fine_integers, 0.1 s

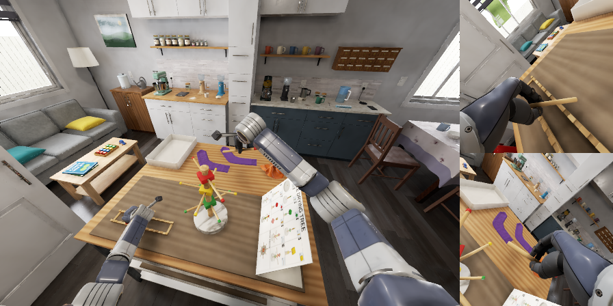R 664 -40 1318, 19 -4 -98, 98 11 18, 6, tips 15 37 124, 23 58 125, 7 57 125, -10 43 56, -22 42 51. L 557 487 932, 8 16 -98, -48 -86 -18, 0, tips 15 -40 123, 25 -54 126, 6 -54 124, -9 -40 59, -21 -40 53. Base. Head 0 37. Camera 122 1 1712, 79 0 -61, 0 -100 0
66382,-3994,131781,19826,22091,1387,572,1460,3672,12404,2349,5767,12516,657,5722,12497,-996,4300,5580,-2178,4184,5061,55749,48693,93242,-28729,7508,-595,0,1491,-3988,12338,2467,-5378,12610,564,-5357,12383,-930,-3956,5887,-2135,-4002,5327,0,0,0,6,6500

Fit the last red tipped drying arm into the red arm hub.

66410,-3991,131771,19828,22092,1386,0,1493,4663,12100,2294,5303,12351,595,5287,12283,-1028,4241,5606,-2104,4104,5126,55794,48625,93441,-28769,7396,-578,1162,1494,-3432,12443,2487,-6189,12674,563,-5917,12492,-929,-3966,6120,-2120,-4003,5417,-8,1,0,16,6503
